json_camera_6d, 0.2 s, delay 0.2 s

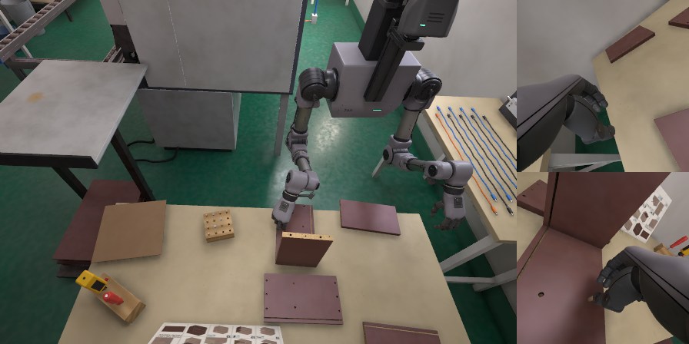R 113 228 1140, -3 61 79, -45 70 -56, 17, tips 15 30 124, 22 62 125, 5 63 125, -11 40 66, -27 38 59. L 720 196 1054, -4 61 79, -5 -80 60, 36, tips 15 -21 125, 23 -72 125, 5 -72 125, -13 -73 121, -34 -73 109. Base. Camera 1855, 3 -61 -79
{"right": {"position": [0.113, 0.228, 1.140], "rotation": [0.894, 0.371, -0.251, -0.447, 0.699, -0.558], "gripper": 0.017, "thumb": [0.015, 0.030, 0.124], "index": [0.022, 0.062, 0.125], "middle": [0.005, 0.063, 0.125], "ring": [-0.011, 0.040, 0.066], "little": [-0.027, 0.038, 0.059]}, "left": {"position": [0.720, 0.196, 1.054], "rotation": [-0.998, 0.018, -0.067, -0.055, -0.796, 0.603], "gripper": 0.036, "thumb": [0.015, -0.021, 0.125], "index": [0.023, -0.072, 0.125], "middle": [0.005, -0.072, 0.125], "ring": [-0.013, -0.073, 0.121], "little": [-0.034, -0.073, 0.109]}, "base": [0.000, 0.000, 0.000]}

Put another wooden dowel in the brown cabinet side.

{"right": {"position": [0.113, 0.233, 1.154], "rotation": [0.894, 0.372, -0.250, -0.447, 0.699, -0.559], "gripper": 0.016, "thumb": [0.015, 0.032, 0.124], "index": [0.022, 0.062, 0.125], "middle": [0.005, 0.062, 0.125], "ring": [-0.011, 0.040, 0.067], "little": [-0.027, 0.038, 0.058]}, "left": {"position": [0.720, 0.196, 1.054], "rotation": [-0.998, 0.018, -0.067, -0.055, -0.796, 0.603], "gripper": 0.036, "thumb": [0.014, -0.021, 0.124], "index": [0.023, -0.072, 0.125], "middle": [0.005, -0.072, 0.125], "ring": [-0.013, -0.073, 0.121], "little": [-0.034, -0.073, 0.109]}, "base": [0.000, 0.000, 0.000]}
